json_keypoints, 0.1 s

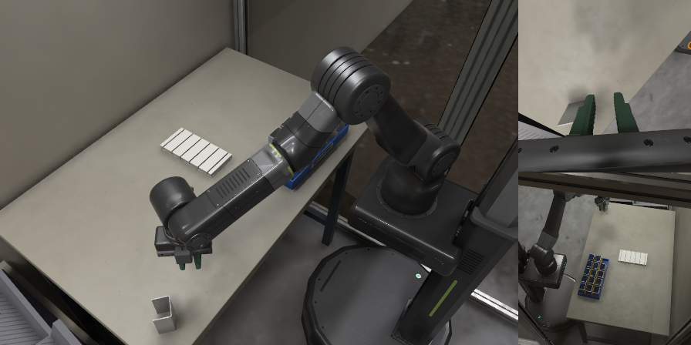R 371 539 119, 0 -1 -100, -78 -63 0, 24. Base. Camera -22 839 960, 38 -54 -75, -82 -57 0
{"arm": {"points": [370.6, 540.0, 239.2, 387.5, 553.0, 119.1, 353.7, 525.6, 119.3]}, "base": [0.0, 0.0, 0.000]}

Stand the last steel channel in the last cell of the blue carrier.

{"arm": {"points": [363.7, 597.3, 234.2, 378.5, 612.6, 114.2, 347.6, 581.9, 114.3]}, "base": [-0.1, -0.1, 0.000]}
